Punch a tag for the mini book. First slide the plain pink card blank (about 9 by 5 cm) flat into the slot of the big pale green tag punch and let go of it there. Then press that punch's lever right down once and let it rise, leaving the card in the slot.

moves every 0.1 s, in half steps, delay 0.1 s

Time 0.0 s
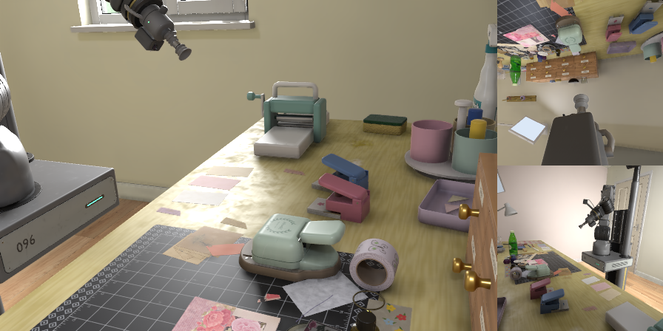C520 R471521437561564453550515585040e369453428

hold
R498502502504500499500
R499504506510502498500
R499510514514502499500
R498516523518502501500
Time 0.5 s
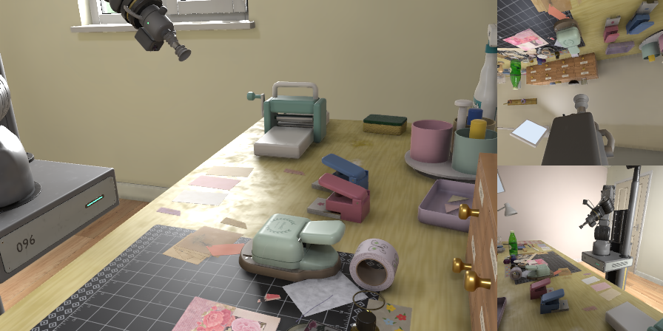C520 R471523439561566457551509586040e369453428

R495520527520502500500
R493522530522502500500
R494524532525502502500
R496524531529504501500
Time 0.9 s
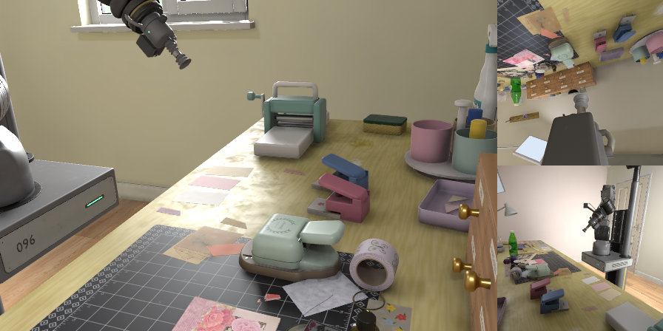C520 R470527446560573468552495585040e370452428

R496526531531506502500
R494528532531506504500
R495528529533506504500
R495528529535508504500
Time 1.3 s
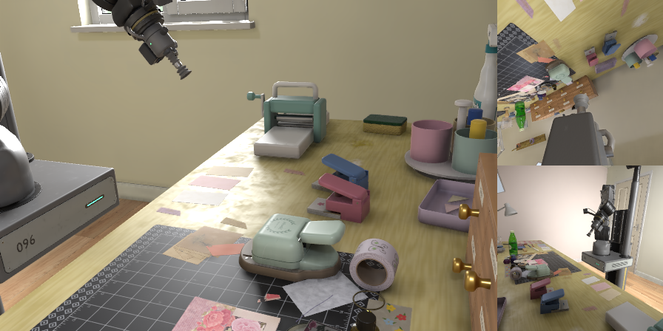C520 R469533452557580483557476579040e371452427

R495530529536510506500
R495530529536512506500
R495530527534514506500
R495530525534514508500
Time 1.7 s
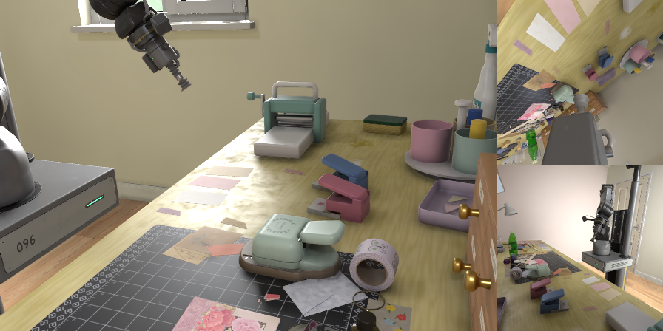C520 R468540459553585500565459564040e374452427

R495532525534514510500
R497532525532516508500
R497532525530518509500
R495532525528518509500
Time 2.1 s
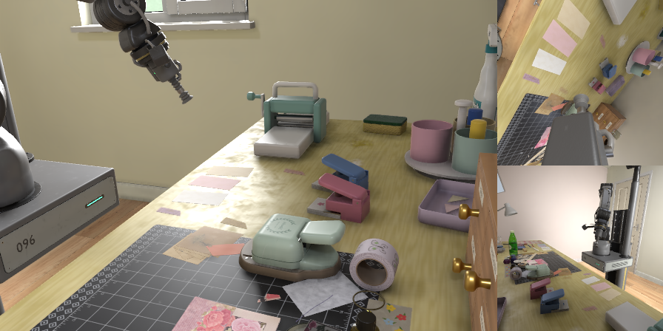C520 R467546464549586514573451547040e378451428

R494534523524518508500
R496534523520520507500
R496534523516520507500
R496534521514520508500
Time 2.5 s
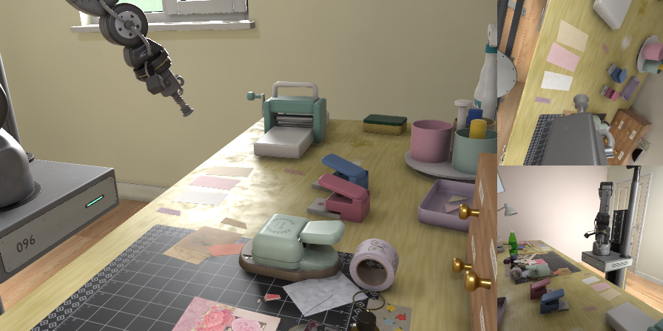C520 R466554469547586521582449527040e385451430

R496536521514520508500
R495536519513518506500
R495536519513518506500
R495536519513518506500
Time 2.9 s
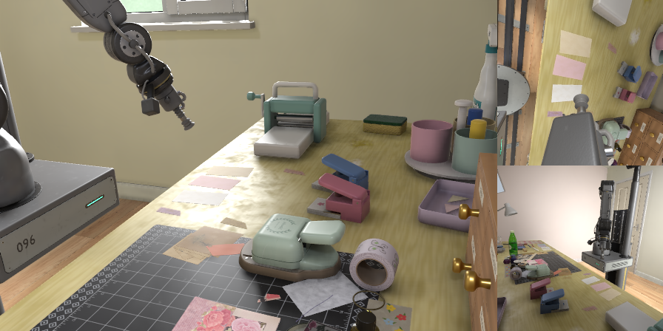C520 R465562473545586523587452509040e392452435

R497536519513516506500
R497536519511516506500
R497536517511516506500
R497538517509514506500
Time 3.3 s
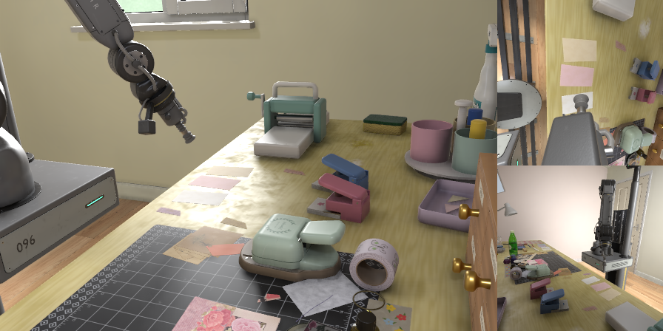C520 R464571478544586526589456491040e403454441

R498534513509514506500e543514512
R498528513509512504500e536512508
R498522509507512503500e525510505
R497514507507510503500e517506505
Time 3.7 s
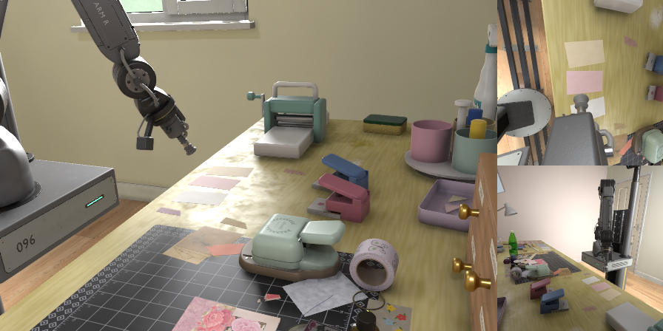C520 R464577480544586527590461480040e410457444

R498506502505506503500e509502502
hold
R500502500500502500500
hold
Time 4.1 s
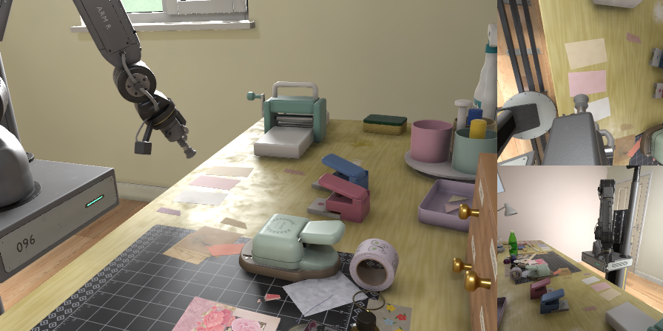C520 R464578481544586527589462476040e412457444

R500500500
hold
R502504502497500505500
R505510503492500514500
